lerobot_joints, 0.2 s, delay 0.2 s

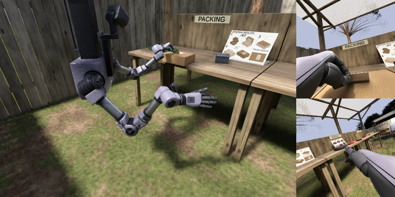R joints 33 3 112 26 -70 48, 656 -178 868, 46 76 -47, 89 -38 25, 5, tips 56 104 74, 26 102 126, 5 147 108, -20 142 100, -44 121 87. L joints 35 44 99 -13 -68 68, 587 627 969, 69 38 -61, -19 -72 -67, 0, tips 15 -40 124, 21 -53 125, 5 -56 125, -12 -43 55, -28 -41 51. Torso joints 148. Base. Camera 399 -1035 1332, -4 88 -48, 100 3 -3
{"right_j1.pos": 32.7, "right_j2.pos": 2.8, "right_j3.pos": 112.3, "right_j4.pos": 25.7, "right_j5.pos": -70.0, "right_j6.pos": 47.9, "right_grip.pos": 6, "right_thumb_x.pos": 55.6, "right_thumb_y.pos": 104.0, "right_thumb_z.pos": 74.3, "right_index_x.pos": 25.5, "right_index_y.pos": 101.9, "right_index_z.pos": 125.6, "right_middle_x.pos": 5.0, "right_middle_y.pos": 147.1, "right_middle_z.pos": 108.2, "right_ring_x.pos": -19.9, "right_ring_y.pos": 142.4, "right_ring_z.pos": 99.6, "right_little_x.pos": -43.9, "right_little_y.pos": 120.5, "right_little_z.pos": 87.1, "left_j1.pos": 34.6, "left_j2.pos": 44.4, "left_j3.pos": 98.5, "left_j4.pos": -13.0, "left_j5.pos": -68.2, "left_j6.pos": 67.8, "left_grip.pos": 0, "left_thumb_x.pos": 15.4, "left_thumb_y.pos": -40.4, "left_thumb_z.pos": 123.7, "left_index_x.pos": 20.9, "left_index_y.pos": -52.9, "left_index_z.pos": 124.8, "left_middle_x.pos": 5.0, "left_middle_y.pos": -56.4, "left_middle_z.pos": 124.6, "left_ring_x.pos": -11.8, "left_ring_y.pos": -42.7, "left_ring_z.pos": 55.1, "left_little_x.pos": -27.8, "left_little_y.pos": -40.6, "left_little_z.pos": 51.0, "t1.pos": 148.5, "forward.pos": 0.0, "left.pos": 0.0, "turn_left.pos": 0.0}

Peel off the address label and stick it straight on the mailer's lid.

{"right_j1.pos": 32.7, "right_j2.pos": 2.9, "right_j3.pos": 112.3, "right_j4.pos": 25.8, "right_j5.pos": -70.0, "right_j6.pos": 47.9, "right_grip.pos": 5, "right_thumb_x.pos": 55.4, "right_thumb_y.pos": 104.1, "right_thumb_z.pos": 74.3, "right_index_x.pos": 25.4, "right_index_y.pos": 101.5, "right_index_z.pos": 125.6, "right_middle_x.pos": 5.0, "right_middle_y.pos": 146.4, "right_middle_z.pos": 107.8, "right_ring_x.pos": -20.2, "right_ring_y.pos": 143.2, "right_ring_z.pos": 99.4, "right_little_x.pos": -44.3, "right_little_y.pos": 121.1, "right_little_z.pos": 86.5, "left_j1.pos": 59.6, "left_j2.pos": 38.3, "left_j3.pos": 81.4, "left_j4.pos": 1.4, "left_j5.pos": -91.2, "left_j6.pos": 37.6, "left_grip.pos": 18, "left_thumb_x.pos": 14.6, "left_thumb_y.pos": -29.1, "left_thumb_z.pos": 123.3, "left_index_x.pos": 22.0, "left_index_y.pos": -64.0, "left_index_z.pos": 124.9, "left_middle_x.pos": 5.0, "left_middle_y.pos": -65.6, "left_middle_z.pos": 124.6, "left_ring_x.pos": -11.8, "left_ring_y.pos": -40.7, "left_ring_z.pos": 60.1, "left_little_x.pos": -27.8, "left_little_y.pos": -38.6, "left_little_z.pos": 55.0, "t1.pos": 148.5, "forward.pos": -0.1, "left.pos": 0.1, "turn_left.pos": 0.0}
